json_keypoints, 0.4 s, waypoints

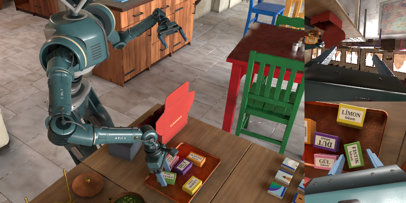R 482 -392 25, 34 -2 -94, -9 -100 -1, 67. L 442 323 285, 55 -69 -47, 82 56 13, 110. Base. Camera 564 -1231 942, -13 82 -56, 99 16 0
{"right": {"points": [440.7, -389.2, 138.0, 485.3, -348.9, 25.5, 477.8, -435.1, 24.9]}, "left": {"points": [376.4, 405.8, 341.7, 495.2, 358.9, 293.6, 388.7, 286.3, 276.8]}, "base": [0.0, 0.0, 0.000]}

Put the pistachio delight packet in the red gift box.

{"right": {"points": [443.0, -389.2, 130.3, 486.5, -361.3, 17.7, 481.2, -422.8, 17.3]}, "left": {"points": [376.5, 405.8, 341.6, 495.3, 358.9, 293.6, 388.8, 286.3, 276.7]}}
